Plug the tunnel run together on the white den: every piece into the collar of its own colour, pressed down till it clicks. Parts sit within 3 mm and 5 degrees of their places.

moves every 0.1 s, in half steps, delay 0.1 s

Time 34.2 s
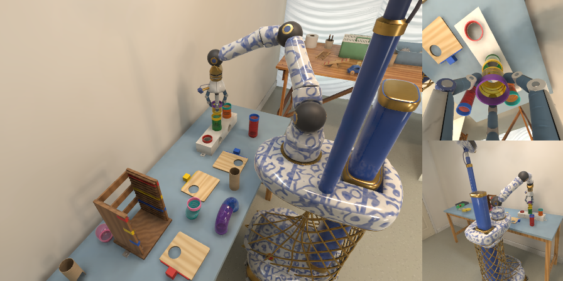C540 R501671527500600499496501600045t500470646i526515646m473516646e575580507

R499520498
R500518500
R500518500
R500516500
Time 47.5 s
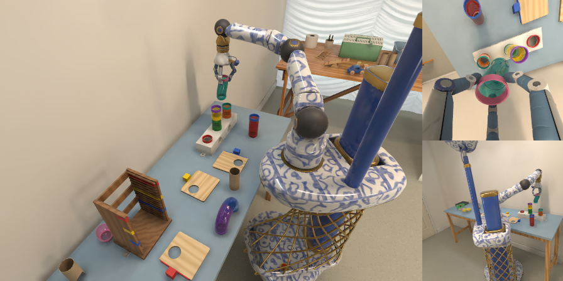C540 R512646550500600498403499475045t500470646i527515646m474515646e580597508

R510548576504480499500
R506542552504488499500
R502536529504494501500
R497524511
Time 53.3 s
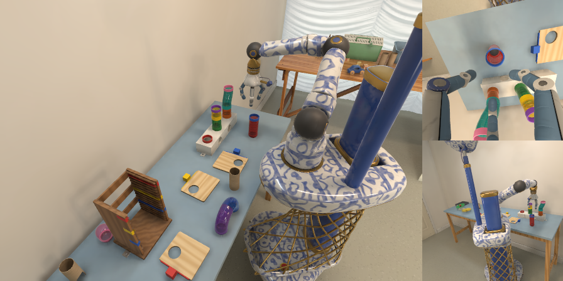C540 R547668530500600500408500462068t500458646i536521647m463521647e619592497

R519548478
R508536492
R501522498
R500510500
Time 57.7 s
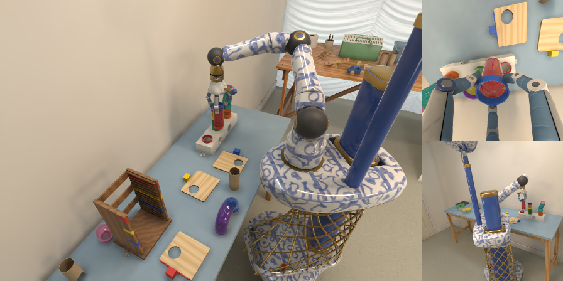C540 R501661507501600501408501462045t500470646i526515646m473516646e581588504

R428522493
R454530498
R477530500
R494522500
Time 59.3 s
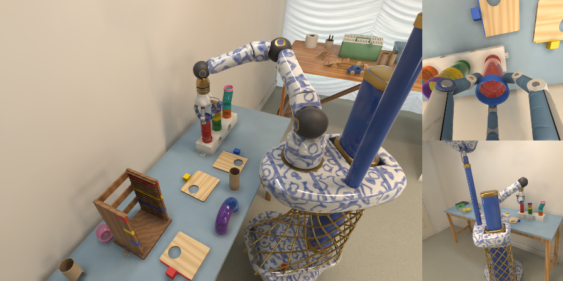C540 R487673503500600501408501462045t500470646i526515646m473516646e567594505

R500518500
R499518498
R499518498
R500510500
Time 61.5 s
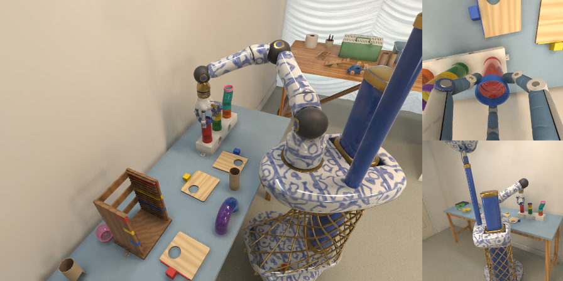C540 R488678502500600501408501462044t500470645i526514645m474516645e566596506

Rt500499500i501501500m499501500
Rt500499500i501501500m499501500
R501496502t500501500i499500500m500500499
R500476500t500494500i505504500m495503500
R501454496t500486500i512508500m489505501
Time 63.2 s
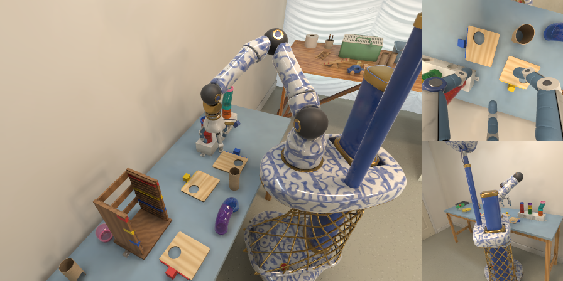C540 R501672455506599513434514426084t500450647i543525647m457525647e557582494

R527526401504472491500e424504458
R527526401502472491500e420508451
R528526403502474491500e419512445
R528528405502476491500e421516437
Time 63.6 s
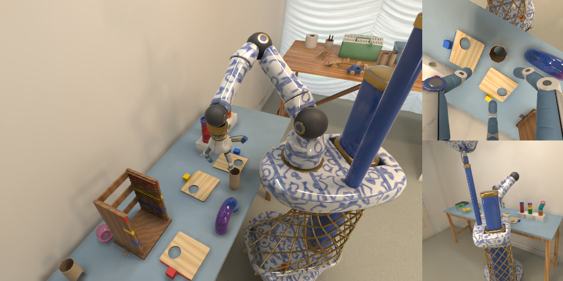C540 R507677434509598519452520415084t500450647i543525647m457525647e540582485

R527530408502480493500e422522432
R524532415502482493500
R519532433500488494500
R515532455
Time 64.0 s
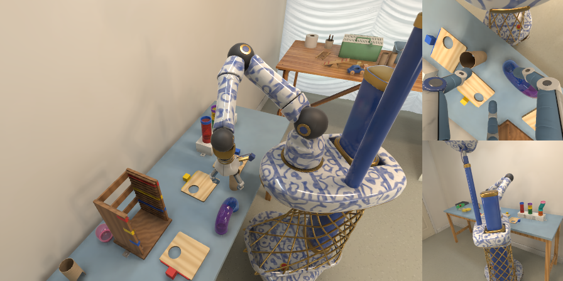C540 R513684414511597523467525409084t500450647i543525647m457525647e523586470

R508526477498498501500
R502518493
R500510500
hold
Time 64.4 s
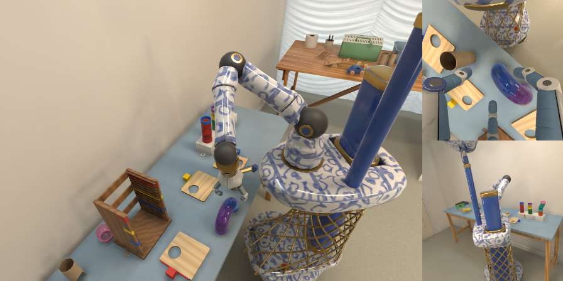C540 R515690408511597523470526408084t500450647i543525647m457525647e517590463

hold
hold
R496528501499498498500
R494558500499496498500
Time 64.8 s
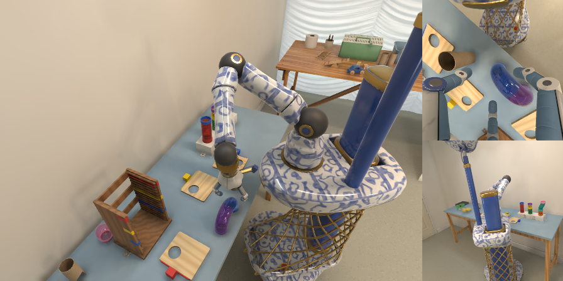C540 R515691408511597523470525408084t500450647i543525647m457525647e517590464

R494576500
R498580499501498502500
R500568500
R500550500
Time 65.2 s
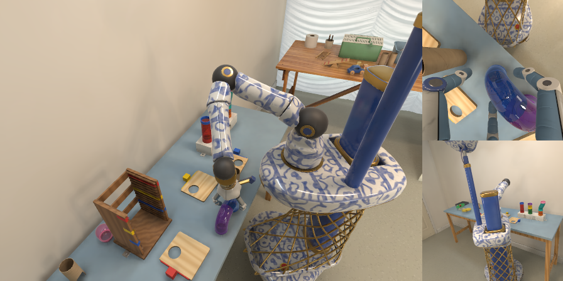C540 R514707408512597523472526407084t500450647i543525647m457525647e510600460

R501528502500500500500
R500512500
R502504499
hold
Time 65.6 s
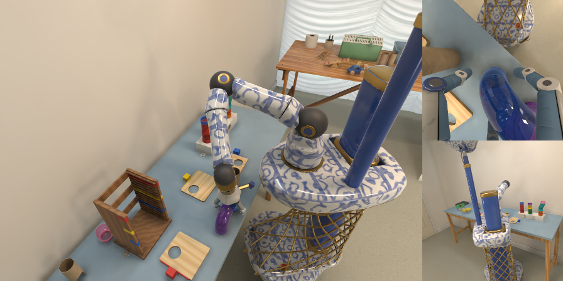C540 R514713408512596524472526407084t500450647i543525647m457525647e508605459

hold
hold
R500500500500506500500t500505500i496498500m504497500
R502500499501510502500
Rt500505500i496497500m504497500
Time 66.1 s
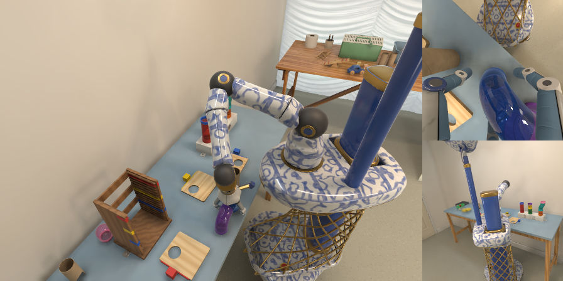C540 R514713408512597523471526408083t500451647i543525647m457525647e508605459

R502498501500502500500t500505500i496497500m504498500
Rt500505500i496497500m504498500
R500500500t500506500i495497500m504498500
Rt500506500i495497500m504497500
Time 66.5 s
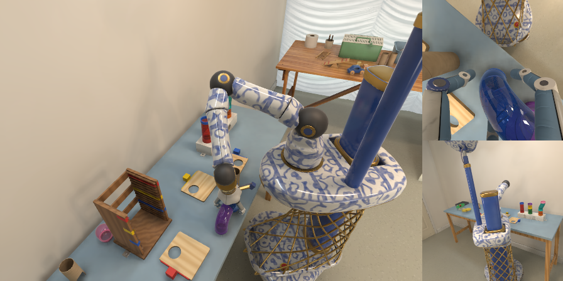C540 R514713408512597523468526409070t500458647i538522647m462522647e508604459

Rt500506500i495497500m504497500
R500498500t500506500i495497500m504497500
Rt500506500i495497500m505498500
Rt500506500i495497500m505498500
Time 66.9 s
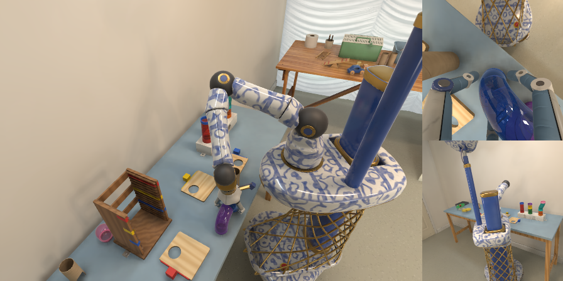C540 R514713408512597523468526409058t500465647i532518647m466519647e508604459

Rt500506500i495497500m505498500
Rt500506500i495497500m504497500
Rt500503500i499500500m500499500
Rt500507497i491495496m508495497
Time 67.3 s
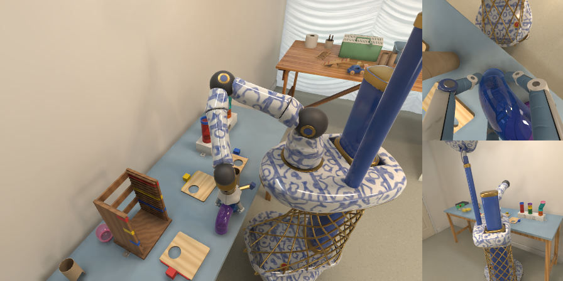C540 R514713408512597523468526409047t500471647i528516648m471517647e508604459

Rt500513495i483490493m516491494
R500498500t500517492i477487489m523487490
R500494500t500516493i479487490
R500474500
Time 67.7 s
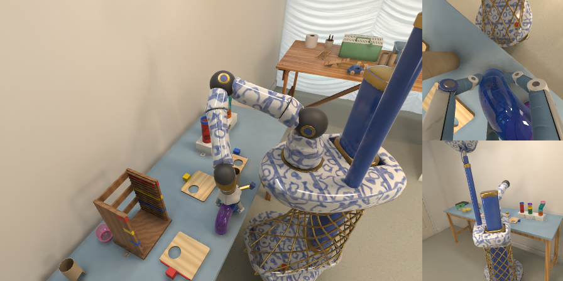C540 R514712408512597523468526409044t500473646i527515646m472516646e508604459

R501450502500504500500i479488490
R498438509499516504500
R496436516498530509500
R492442523499536511500e543454538
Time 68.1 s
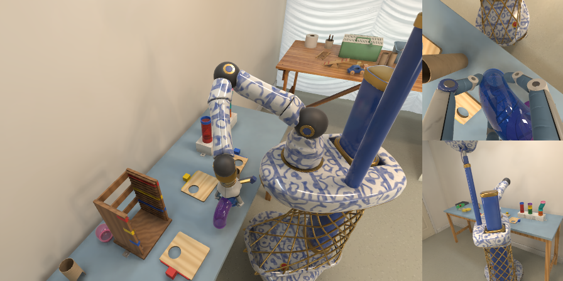C540 R514702409511597522460524412044t500473646i527515646m472517646e512597461

R489448528499536511500e546460539
R488452532498536509500
R487456535498538509500
R487462535498538509500
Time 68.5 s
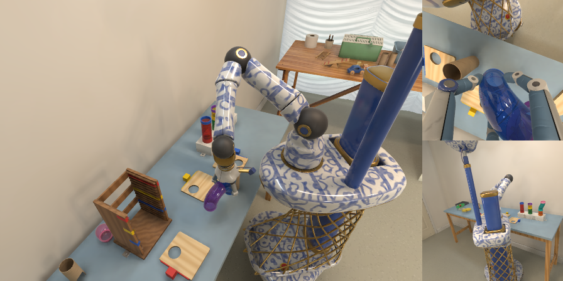C540 R512691415509598517436519426044t500473646i527515646m472516646e522588470

R487464537498536509500
R488466539498536509500
R488468539496536507500
R487470537496536507500
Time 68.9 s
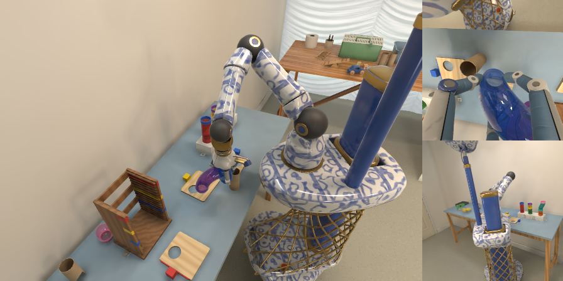C540 R509683423507599513417513447044t500473646i527515646m472516646e533580476

R487472537498538507500
R487472537498538507500
R487474537498536507500
R487474537495536505500e543488520
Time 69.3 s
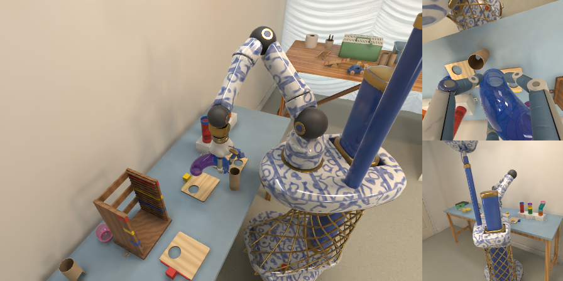C540 R506677431505599509404507472044t500473646i527515646m472516646e544575481

R489474536495538505500e543490520
R488476539497538505500
R490476538497538505500t500515494i478489490m522489490
R489476536495536505500
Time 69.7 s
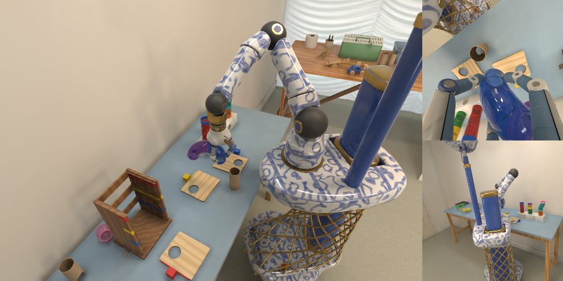C540 R503672439503600505400503500044t500473646i527515646m472516646e554572484

R489476536495536504500
R489478536495538504500
R489478536495538504500
R490476538495536504500
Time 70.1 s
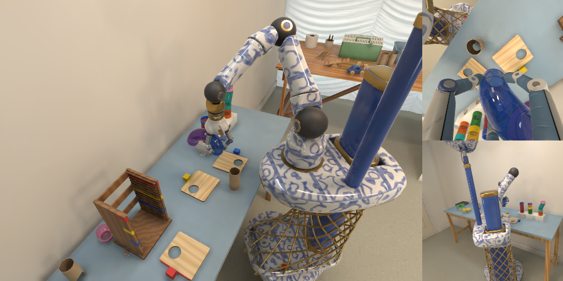C540 R501667446501600500404500528044t500473646i527515646m472517646e562570486

R490476538495536504500e528496505
R490478538494538502500e526498505
R492478538494538502500e523496502
R492478538494538502500e522494498
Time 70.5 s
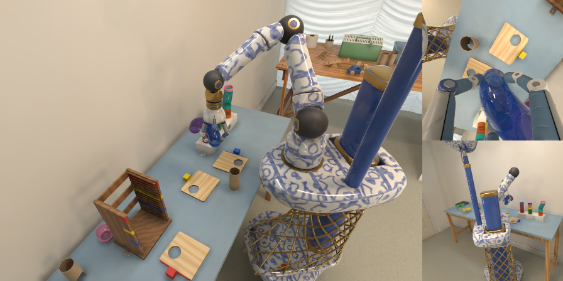C540 R499662455498600496416501554044t500473646i527515646m472517646e568569487

R492478538494536502500e520496499
R492478539494536500500
R492476539494538500500
R493478541494538500500
